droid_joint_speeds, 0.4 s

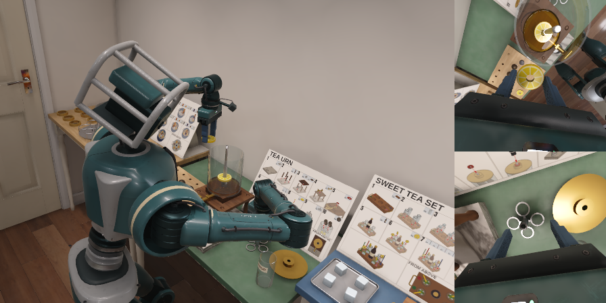R joints 84 25 -101 94 76 -72 60, 483 -66 77, 14 4 -99, 21 -98 -1, 80. L joints 118 51 -90 109 -66 105 4, 391 216 368, 1 0 -100, -83 -55 0, 54. Torso joints 357. Base. Camera -192 -808 907, 49 74 -45, 85 -52 7

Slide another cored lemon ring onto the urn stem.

[0.00, 0.00, 0.00, 0.00, 0.00, 0.00, 0.00, 0.28, 0.06, -0.44, 0.01, -0.32, 0.08, 0.00, -0.11, 0.52, -0.001, 0.000, 0.000, 0.000]
